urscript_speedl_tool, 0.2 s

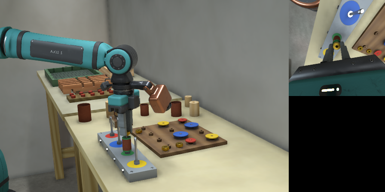R -78 412 1238, 0 100 0, 50 0 87, 23. Camera 517, -1 24 97, 100 5 0

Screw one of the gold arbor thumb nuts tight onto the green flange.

speedl(in_tool([-0.001, 0.000, 0.002, 0.00, 0.00, 2.07]), a=5)
rq_move(255)
